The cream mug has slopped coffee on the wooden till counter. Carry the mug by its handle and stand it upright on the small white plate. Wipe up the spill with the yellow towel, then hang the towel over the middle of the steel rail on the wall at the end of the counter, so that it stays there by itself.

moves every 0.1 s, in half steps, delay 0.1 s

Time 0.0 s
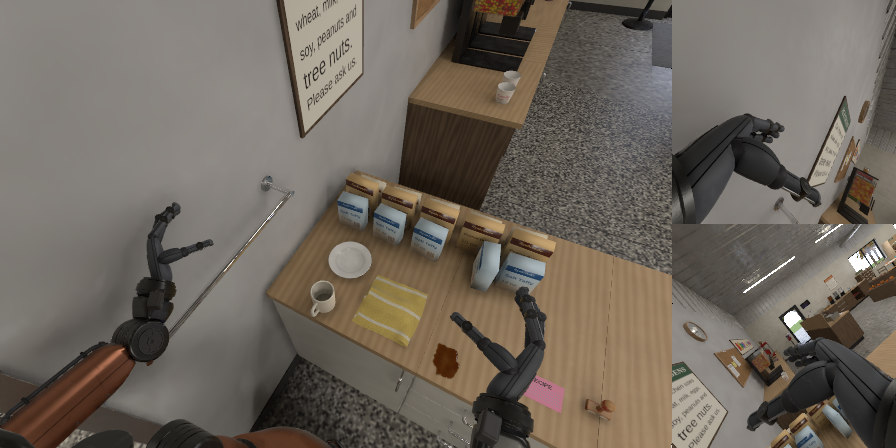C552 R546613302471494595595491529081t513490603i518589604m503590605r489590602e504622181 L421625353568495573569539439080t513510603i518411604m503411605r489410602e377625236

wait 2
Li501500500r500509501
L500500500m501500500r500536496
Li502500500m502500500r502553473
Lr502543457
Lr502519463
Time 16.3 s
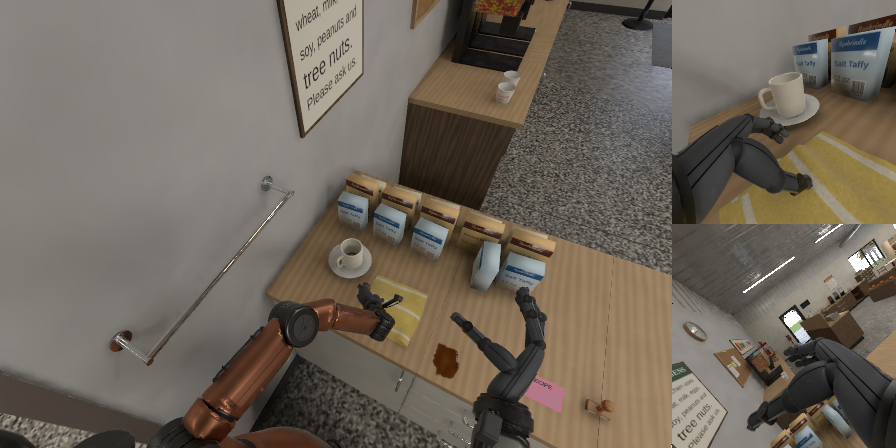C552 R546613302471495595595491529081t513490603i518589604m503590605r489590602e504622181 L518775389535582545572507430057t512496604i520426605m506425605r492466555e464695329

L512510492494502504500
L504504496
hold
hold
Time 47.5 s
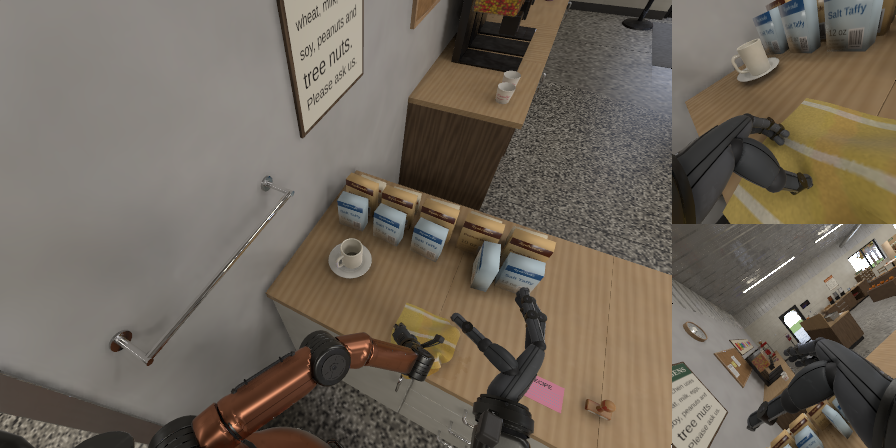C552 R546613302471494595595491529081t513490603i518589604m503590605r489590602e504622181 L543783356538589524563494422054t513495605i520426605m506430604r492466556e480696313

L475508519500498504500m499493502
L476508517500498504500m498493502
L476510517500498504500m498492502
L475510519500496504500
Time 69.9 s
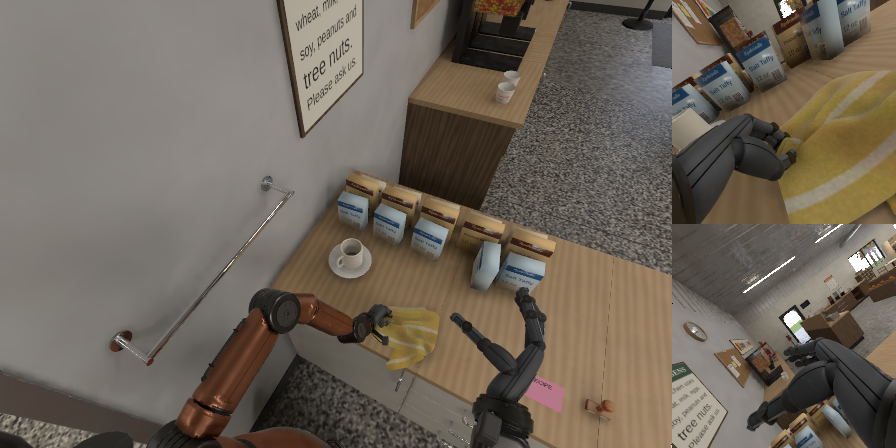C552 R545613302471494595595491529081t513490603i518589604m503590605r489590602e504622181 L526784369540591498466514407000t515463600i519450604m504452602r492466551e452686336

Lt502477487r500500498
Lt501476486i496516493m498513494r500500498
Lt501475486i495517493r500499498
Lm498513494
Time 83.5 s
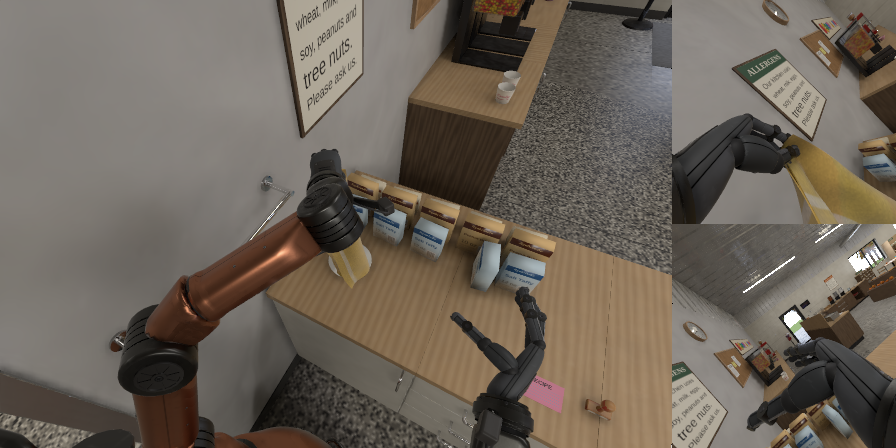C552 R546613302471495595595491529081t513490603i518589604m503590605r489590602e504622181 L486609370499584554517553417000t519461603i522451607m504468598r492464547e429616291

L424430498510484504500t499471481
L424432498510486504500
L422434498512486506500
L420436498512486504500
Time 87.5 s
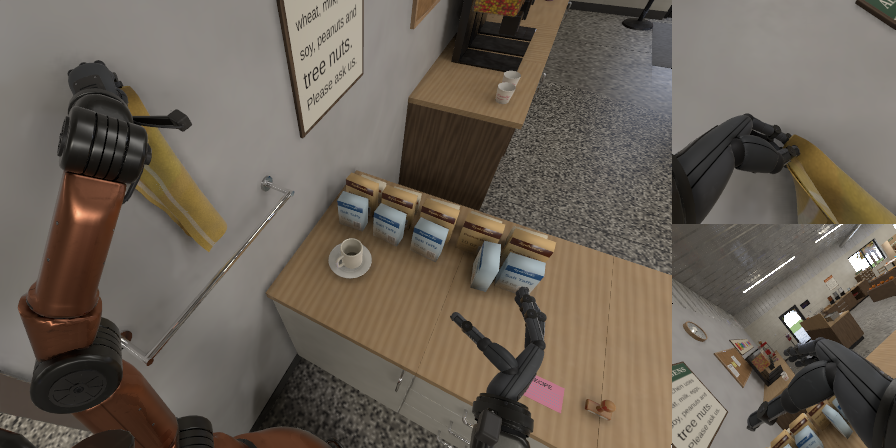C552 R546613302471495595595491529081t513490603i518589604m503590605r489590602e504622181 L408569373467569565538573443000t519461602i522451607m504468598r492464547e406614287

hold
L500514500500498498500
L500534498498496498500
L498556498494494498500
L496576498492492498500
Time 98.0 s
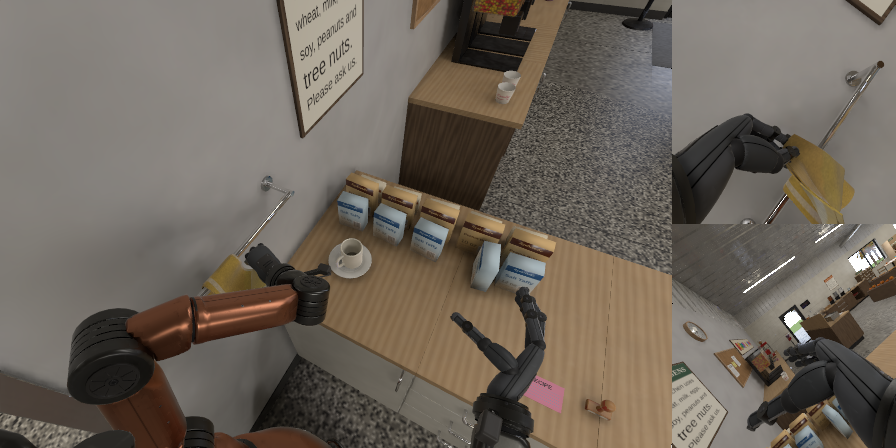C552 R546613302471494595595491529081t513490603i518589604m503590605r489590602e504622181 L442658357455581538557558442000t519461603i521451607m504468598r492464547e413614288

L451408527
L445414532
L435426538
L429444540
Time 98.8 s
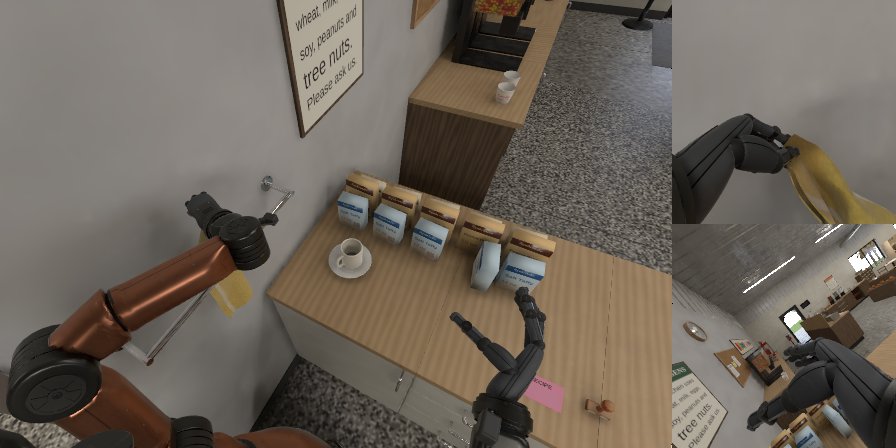C552 R545613302471495595595491529081t513490603i518589604m503590605r489590602e504622181 L419639369455581538556559442000t519461603i521451607m504468598r492464547e398615284

L528570485
L553574470
L567572462
L571570460
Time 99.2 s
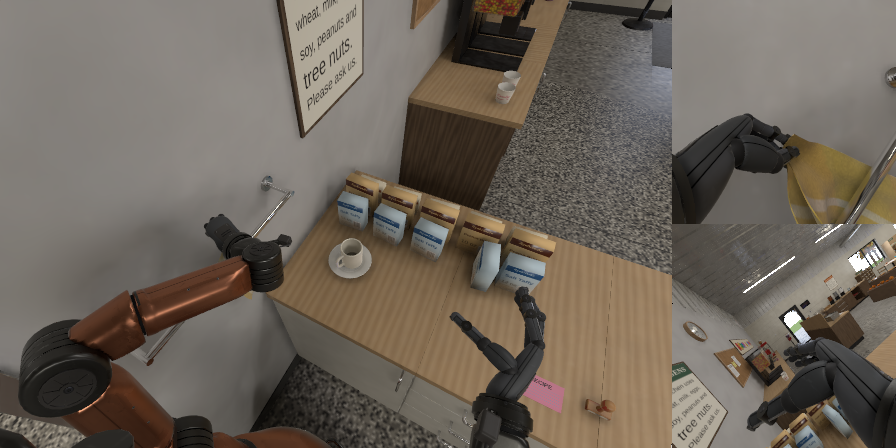C552 R546613302471495595595491529081t513490603i518589604m503590605r489590602e504622181 L428654364455581538556559442000t519461603i521451607m504468598r492464547e404614287

L565578462
L557584466
L547590473
L535592479
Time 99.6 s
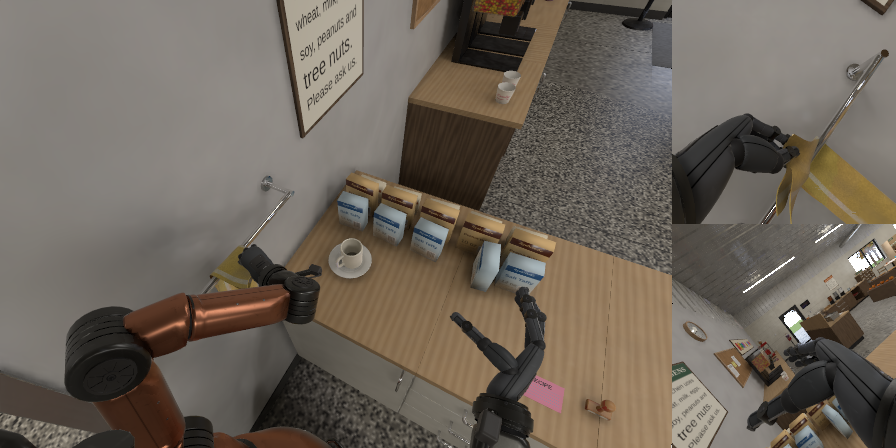C552 R546613302471495595595491529081t513490603i518589604m503590605r489590602e504622181 L441673357454580538556559442000t519461603i521451607m504468598r492464547e417615292

L520594487
L504592496e555514520
L488584506
L478574513
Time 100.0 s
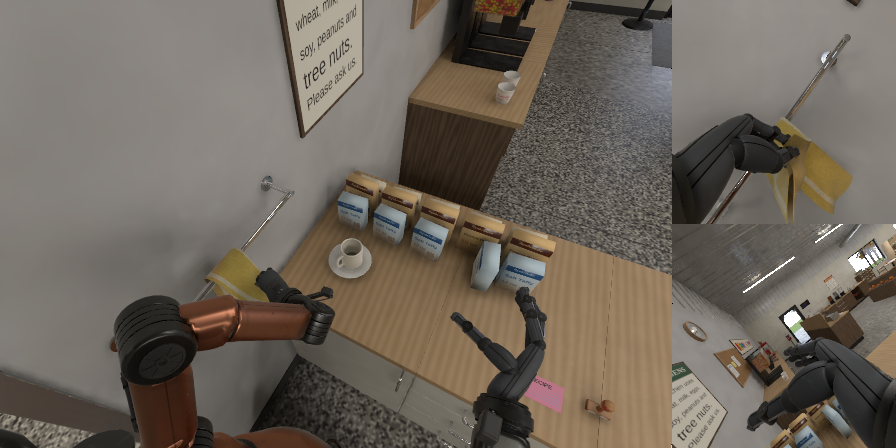C552 R546613302471495595595491529081t513490603i518589604m503590605r489590602e504622181 L442695357454580538556559442000t519461603i521451607m504468598r492464547e429618297

L468564517
L465554519
L463548519
L463544519
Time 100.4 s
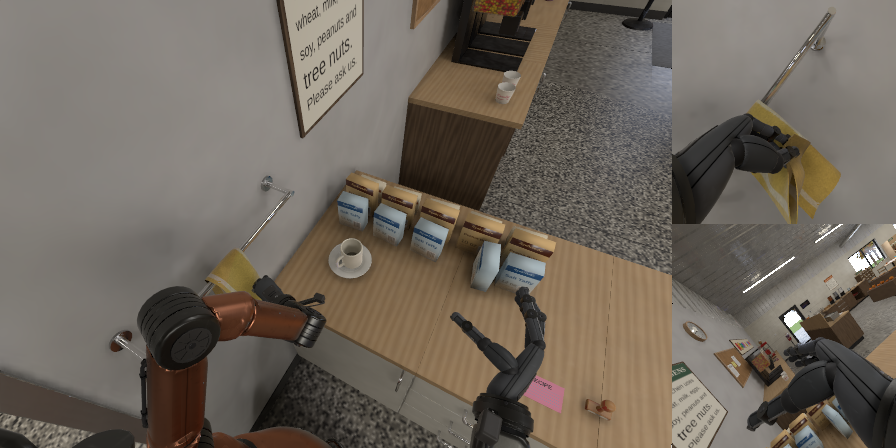C552 R546613302471495595595491529081t513490603i518589604m503590605r489590602e504622181 L435705360454581538556559442000t519461603i521451607m504468598r492464547e433622303

L468534517
L478524513
L488512506
L496504502
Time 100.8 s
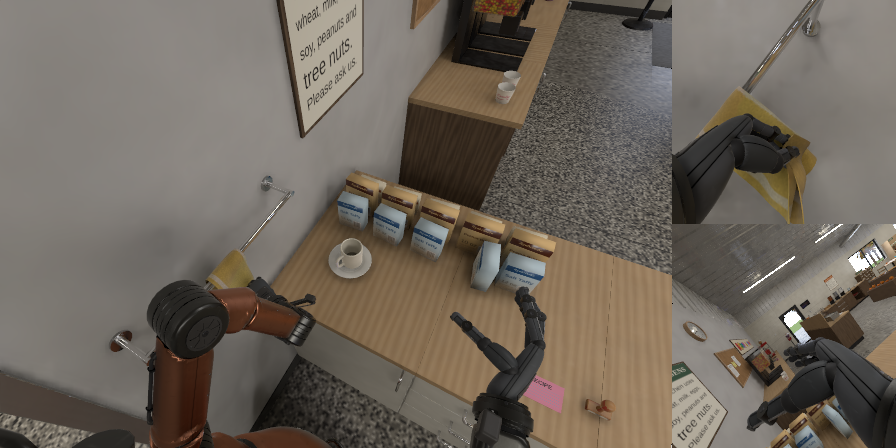C552 R546613302471495595595491529081t513490603i518589604m503590605r489590602e504622181 L430711363454581538556559442000t519461603i521451607m504468598r492464547e434624306

hold
hold
hold
hold
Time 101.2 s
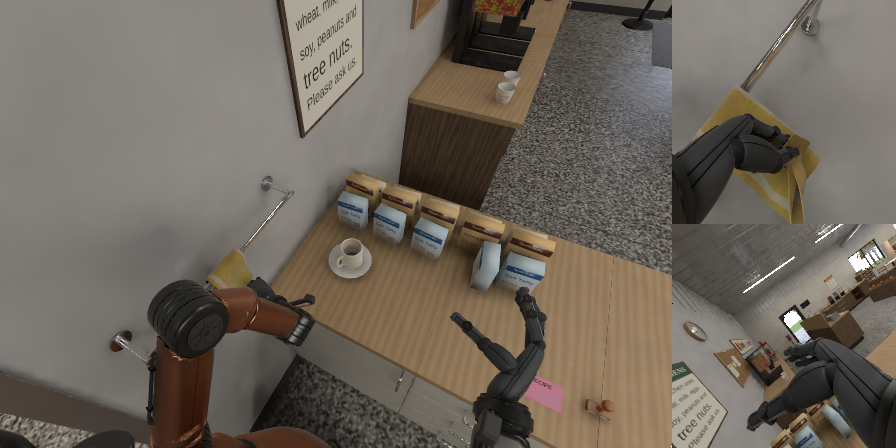C552 R546613302471495595595491529081t513490603i518589604m503590605r489590602e504622181 L430711363454581538556559442000t519461603i521451607m504468598r492464547e434624306

hold
hold
hold
L498500500
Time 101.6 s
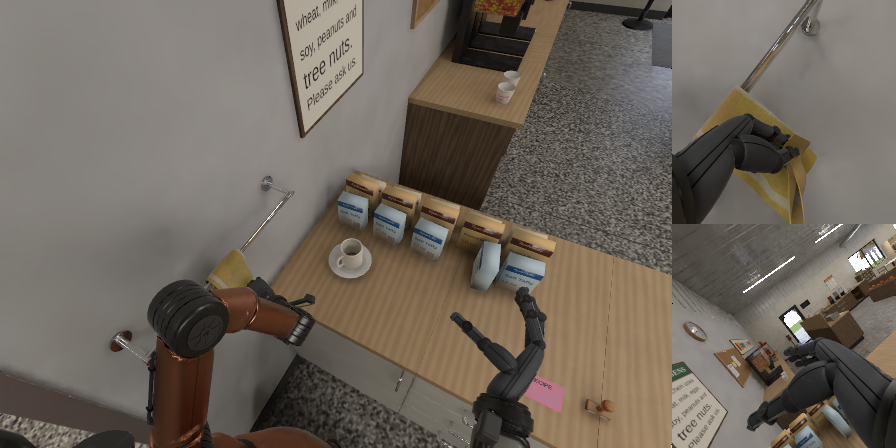C552 R546613302471495595595491529081t513490603i518589604m503590605r489590602e504622181 L430711363454581538556559442000t519461603i521451607m504468598r492464547e434624306

hold
hold
hold
hold
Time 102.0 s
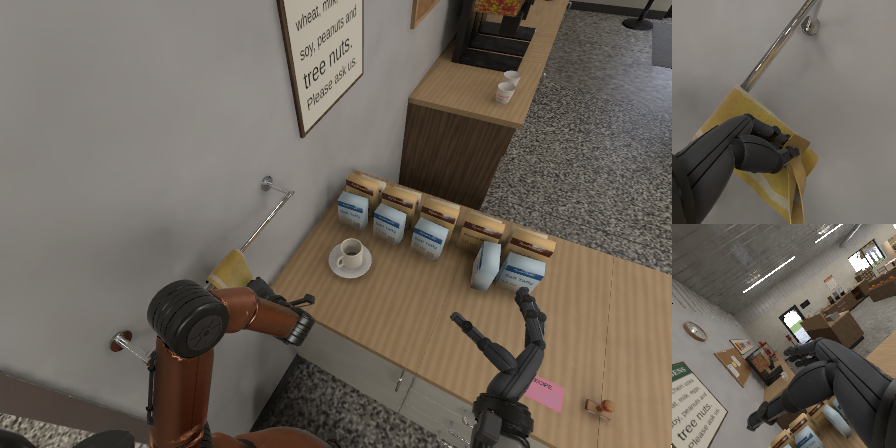C552 R546613302471495595595491529081t513490603i518589604m503590605r489590602e504622181 L430711363454581538556559442000t519461603i521451607m504468598r492464547e434624306

hold
hold
hold
hold
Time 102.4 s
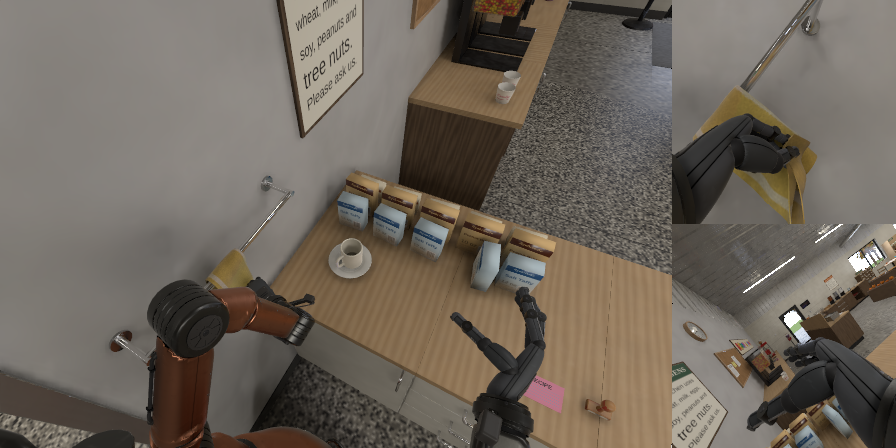C552 R546613302471495595595491529081t513490603i518589604m503590605r489590602e504622181 L430711363454581538556559442000t519461603i521451607m504468598r492464547e434624306

hold
Lt498477487i496519492m500498501r500500501
Lt496500498i499501498m501483506r500501504
Lt495523502i501487499m501468507r500500506
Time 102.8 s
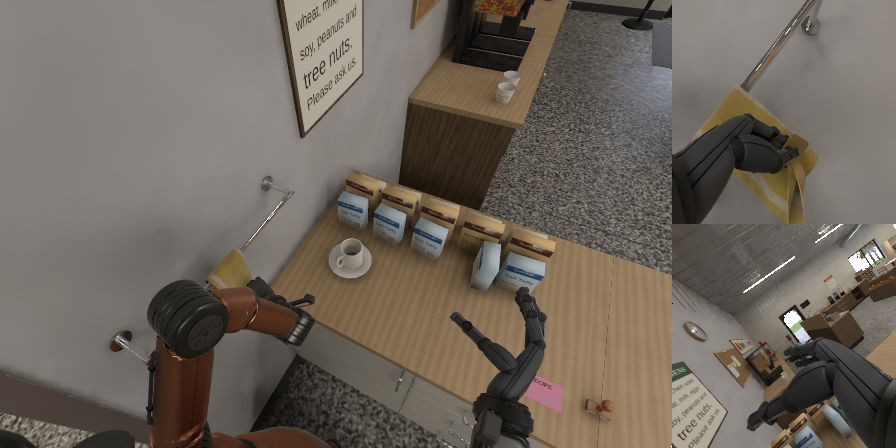C552 R546613302471495595595491529081t513490603i518589604m503590605r489590602e504622181 L430711363454581538556559442000t518460602i516448607m504466598r492465548e434624306

Lt494530502i504484498m501470507r500500506
Lt494530501i502484498m501475502r500501504
Lt498514500i501492499m500489500r500502503
Lt500504500m500496500
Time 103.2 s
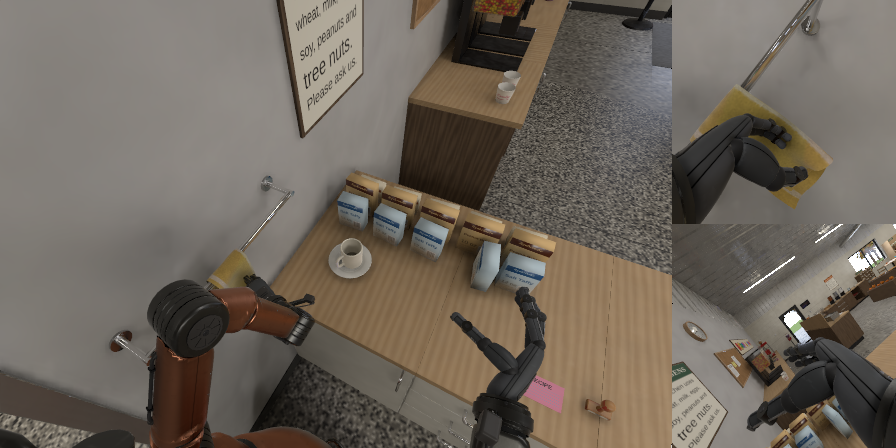C552 R546613302471495595595491529081t513490603i518589604m503590605r489590602e504622181 L430711363454581538556559442046t512490604i520432605m505432605r492466555e434624306

Lt500499500
hold
Lt500499500
L502500498
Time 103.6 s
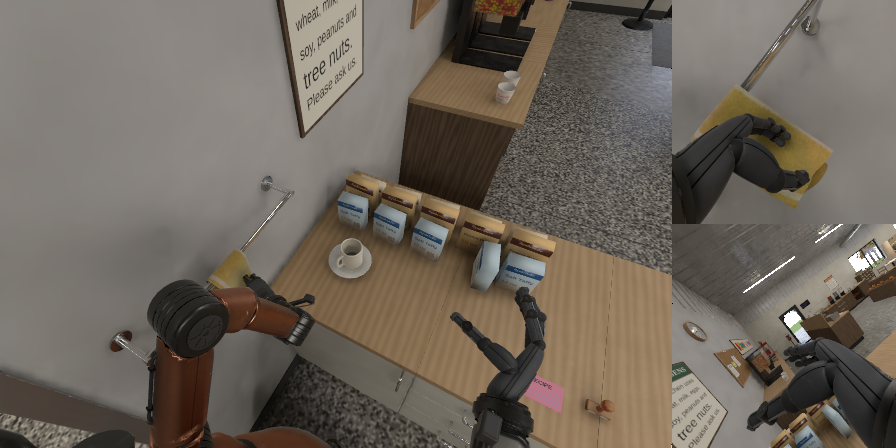C552 R546613302471495595595491529081t513490603i518589604m503590605r489590602e504622181 L430711363454581538556559442045t512490604i520432605m505432605r492467556e434624306

L504500498
L504498498
L504498498
L504496498
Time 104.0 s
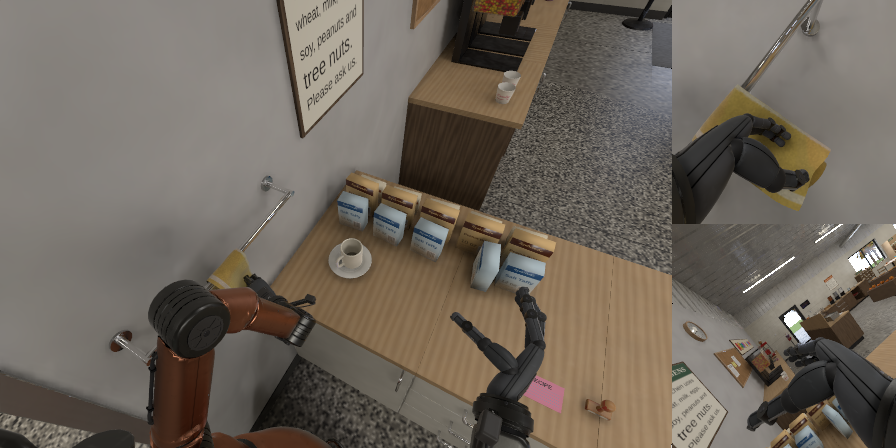C552 R546613302471495595595491529081t513490603i518589604m503590605r489590602e504622181 L431711363454581538557559442045t512489604i520432605m505432605r492467556e434624306

L506496496
L506494496
L506492498
L504494498
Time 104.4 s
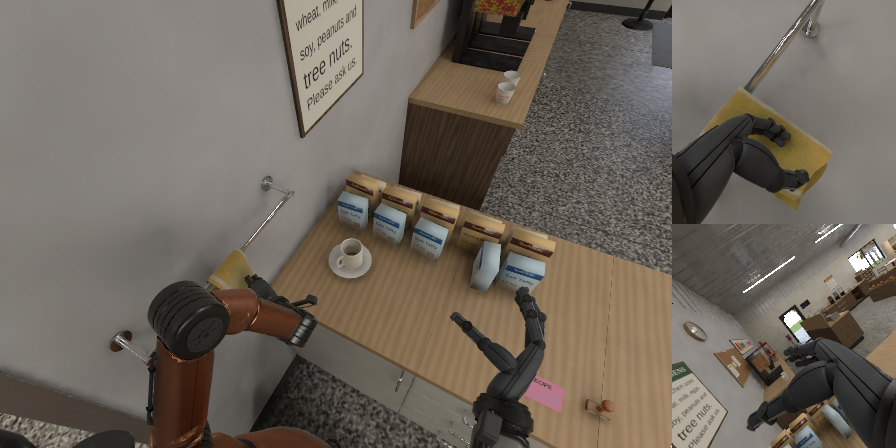C552 R546613302471495595595491529081t513490603i518589604m503590605r489590602e504622181 L432710362454581538556559442045t512489604i520432605m505432605r492467556e434624305

hold
hold
L500500500
hold
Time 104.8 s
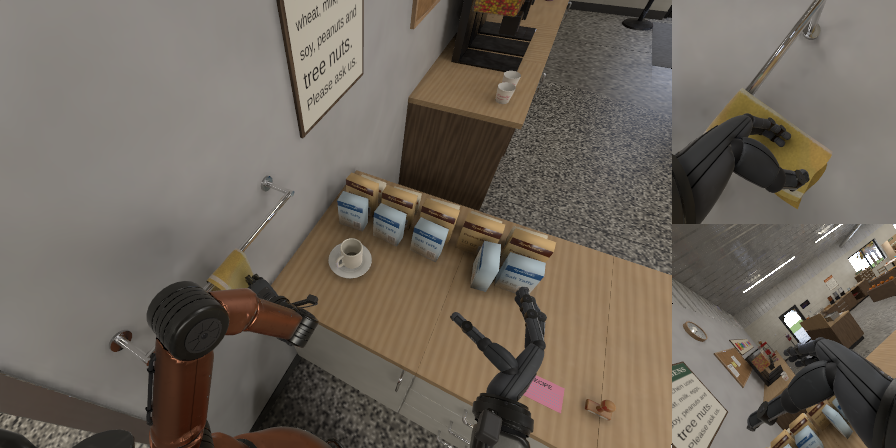C552 R546613302471495595595491529081t513490603i518589604m503590605r489590602e504622181 L432710362454581538556559442045t512489604i520432605m505432605r492467556e434624305

hold
hold
hold
hold
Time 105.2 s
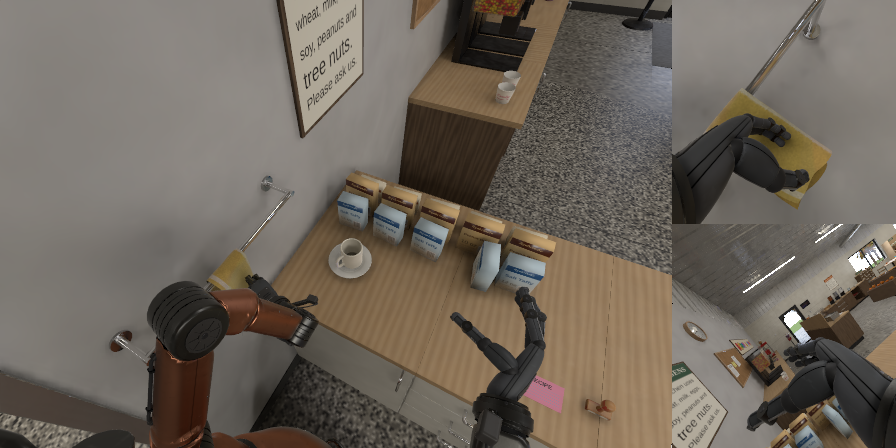C552 R546613302471495595595491529081t513490603i518589604m503590605r489590602e504622181 L432710362454581538556559442045t512489604i520432605m505432605r492467556e434624305

hold
hold
hold
L516498494t500501500
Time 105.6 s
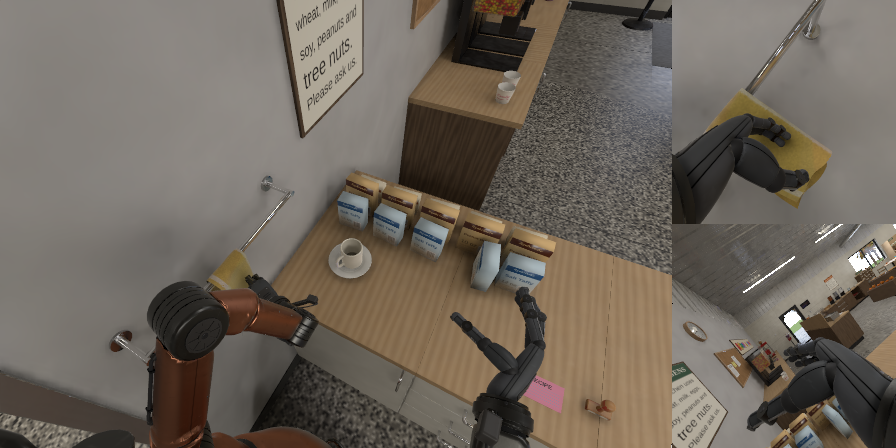C552 R546613302471495595595491529081t513490603i518589604m503590605r489590602e504622181 L432710362454581538556559442045t512489604i520432605m505432605r492467556e434624305

L536496487t500503500i500498500m500497500
L559488480
L579482478t500504500i500496500m500496500
L585474479
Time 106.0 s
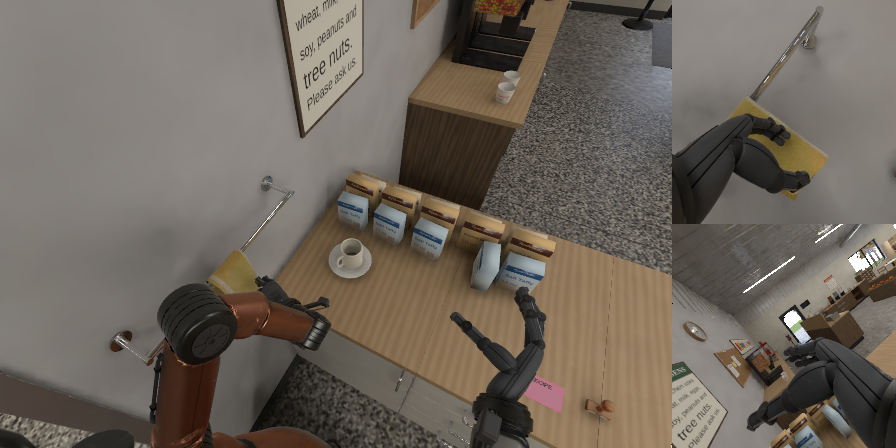C552 R546613302471495595595491529081t513490603i518589604m503590605r489590602e504622181 L444707358454581538556559442050t512492604i520430605m505429605r492467556e440625303

L582472484m500498500
L562476490
L540484493
L520492497
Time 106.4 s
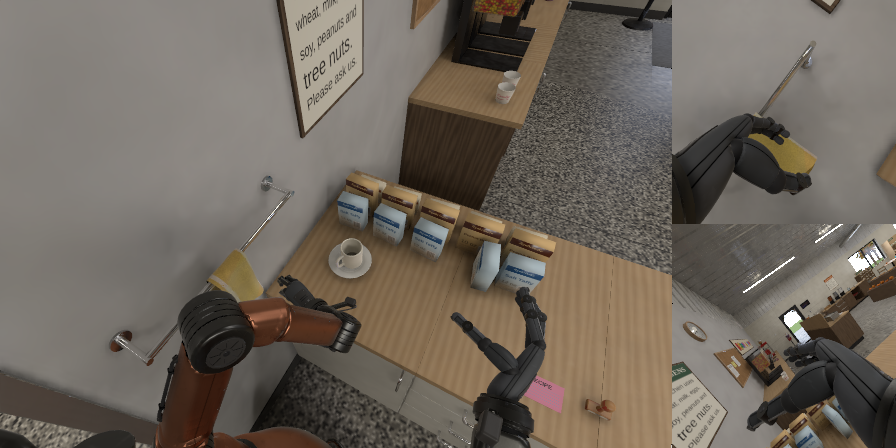C552 R546613302471495595595491529081t513490603i518589604m503590605r489590602e504622181 L459702356454581538556559442054t512494604i520428605m505427605r492467556e446626301

hold
hold
hold
hold
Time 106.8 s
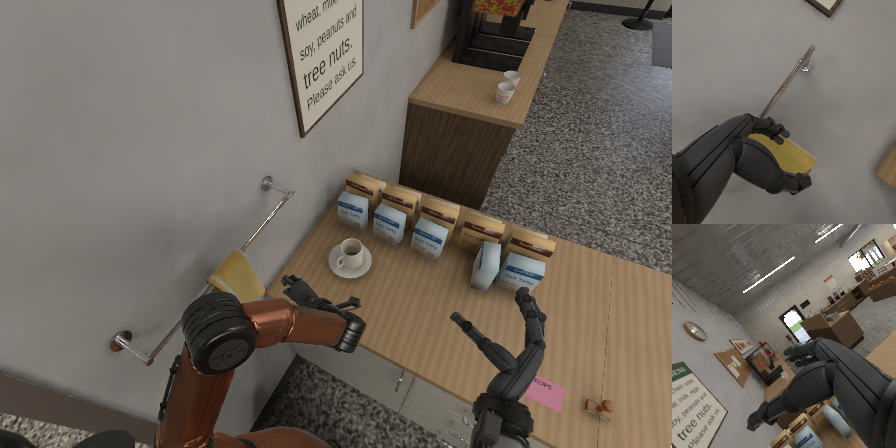C552 R546613302471495595595491529081t513490603i518589604m503590605r489590602e504622181 L459702356454581538556559442054t512494604i520428605m505427605r492467556e446626301

hold
L498498500
hold
hold
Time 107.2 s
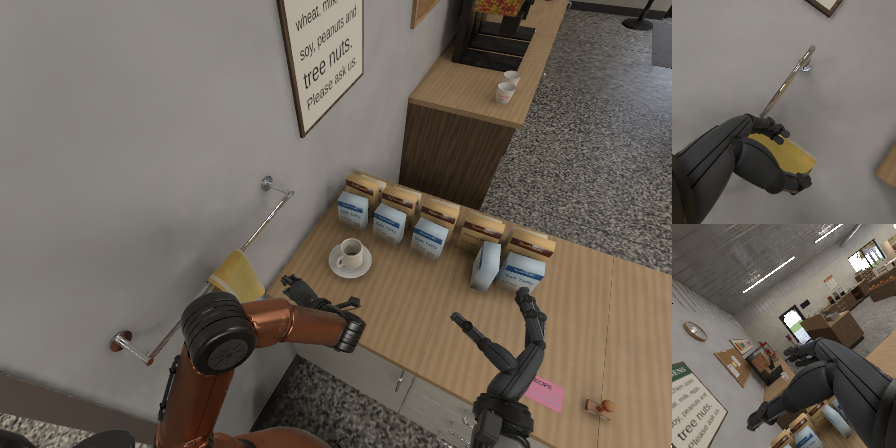C552 R546613302471495595595491529081t513490603i518589604m503590605r489590602e504622181 L459702356455581538556559442054t512494604i520428605m505427605r492467556e446626301

hold
hold
hold
hold
